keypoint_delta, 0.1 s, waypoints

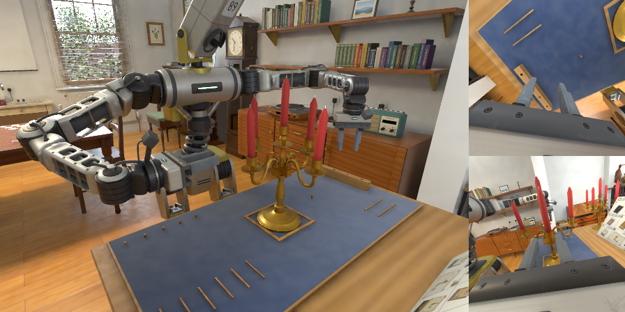R -60 222 583, 83 -5 56, 56 0 -83, 32. L 395 303 893, 0 100 0, -99 0 13, 43. Base. Camera 1316, 0 35 94, 100 1 0

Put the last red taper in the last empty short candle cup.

done
